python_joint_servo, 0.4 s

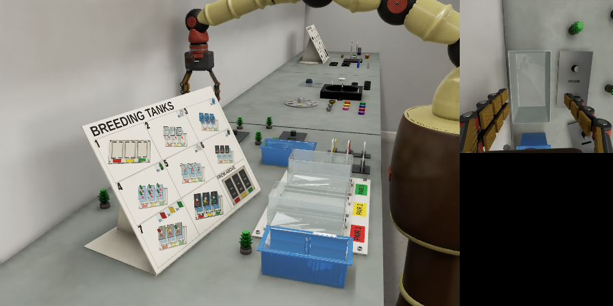R joints 8 61 7 41 0 72 80, 850 -115 128, -2 0 -100, -100 -3 2, 96. Torso joints 277. Base. Camera 300 1265 479, 29 -89 -34, -95 -31 -1
arm.servo_j([0.140, 1.072, 0.120, 0.712, 0.001, 1.252, 1.403])
arm.gripper.move(0.096)
torso.move(0.277)
base.move(0.000, 0.000, 0.000)

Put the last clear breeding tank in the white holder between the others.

arm.servo_j([0.140, 1.080, 0.125, 0.708, -0.004, 1.230, 1.419])
